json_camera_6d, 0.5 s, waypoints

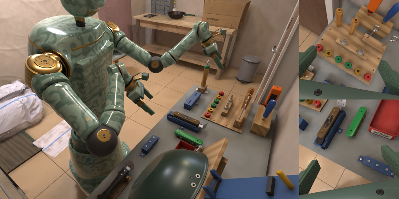R 4 20 794, 64 61 47, 4 59 -81, 110. L 390 -207 956, 61 72 33, -26 57 -78, 110. Base. Camera 700, 0 -80 -60
{"right": {"position": [0.004, 0.020, 0.794], "rotation": [0.768, -0.535, -0.352, 0.039, 0.588, -0.808], "gripper": 0.110}, "left": {"position": [0.390, -0.207, 0.956], "rotation": [0.748, -0.387, -0.539, -0.263, 0.573, -0.776], "gripper": 0.110}, "base": [0.000, 0.000, 0.000]}

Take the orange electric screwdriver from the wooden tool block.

{"right": {"position": [0.005, 0.021, 0.794], "rotation": [0.768, -0.535, -0.351, 0.040, 0.588, -0.808], "gripper": 0.110}, "left": {"position": [0.390, -0.206, 0.957], "rotation": [0.749, -0.386, -0.539, -0.263, 0.573, -0.776], "gripper": 0.110}, "base": [0.010, 0.015, -0.025]}
